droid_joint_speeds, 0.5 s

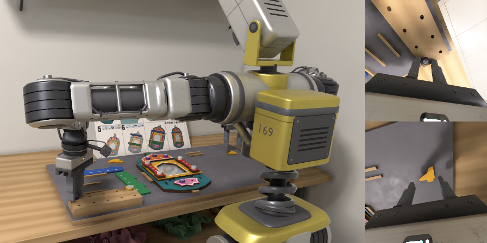R joints 95 47 -116 81 -83 68 32, 504 -298 62, 0 0 -100, 0 -100 0, 58. L joints 70 95 -92 120 80 -70 72, 291 419 57, 0 1 -100, -70 71 1, 28. Torso joints 433. Base. Camera -610 630 509, 83 -50 -25, -50 -86 7

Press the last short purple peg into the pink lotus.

[0.00, 0.00, 0.00, 0.00, 0.00, 0.00, 0.00, 0.47, 0.00, 0.00, 0.00, 0.00, 0.00, 0.00, 0.00, 1.00, 0.000, 0.000, 0.000, 0.000]
